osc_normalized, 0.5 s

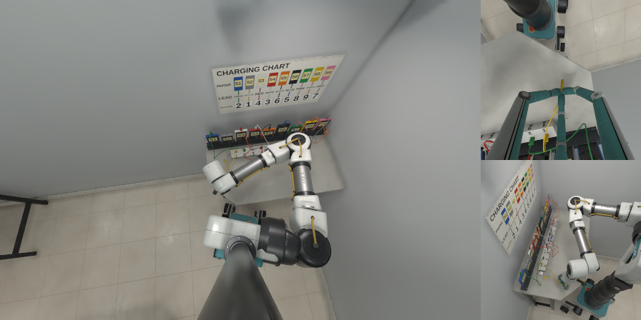R 280 166 73, 15 1 -99, 44 89 8, 0, tips 0 -5 201, 7 5 200, -5 4 201. Base. Camera 38 8 1078, 35 7 -93, 20 -98 0

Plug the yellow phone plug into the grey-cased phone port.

[0.089, 0.134, 0.341, 0.047, -0.051, 0.746, 0.89, 0.000, 0.000, 0.000, 0.000, 0.000, 0.000, 0.000, 0.000, 0.000, 0.000, 0.000, 0.000]
